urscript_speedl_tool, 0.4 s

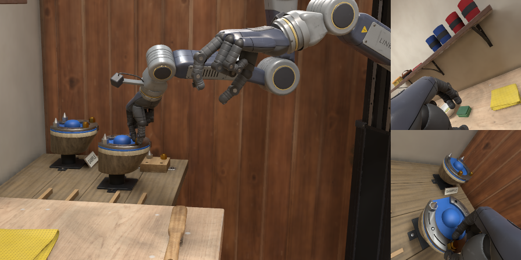R -145 356 1407, 1 100 -1, -48 1 88, 11, tips 17 29 124, 16 65 125, 7 45 63, -10 43 56, -22 42 51. L 31 141 898, -48 87 -13, 82 50 29, 36, tips 15 -21 125, 24 -72 125, 6 -72 125, -10 -40 66, -21 -39 59. Base. Camera 501, 0 23 97, 100 -2 0

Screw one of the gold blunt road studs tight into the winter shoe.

speedl(in_tool([-0.001, -0.004, 0.001, 0.00, 0.00, -1.81]), a=5) # right
rq_move(221) # right
set_thumb([-0.006, -0.002, 0.002]) # right
set_index([-0.003, 0.000, 0.000]) # right
set_middle([0.000, -0.002, 0.015]) # right
set_ring([0.001, -0.004, 0.021]) # right
set_little([-0.001, -0.004, 0.014]) # right
speedl(in_tool([0.000, 0.000, 0.000, 0.00, 0.00, 0.00]), a=5) # left
rq_move(160) # left
set_thumb([0.000, 0.000, 0.000]) # left
set_index([0.000, 0.000, 0.000]) # left
set_middle([0.000, 0.000, 0.000]) # left
set_ring([0.000, 0.000, 0.000]) # left
set_little([0.000, 0.000, 0.000]) # left
set_base([0.000, 0.000, 0.000])
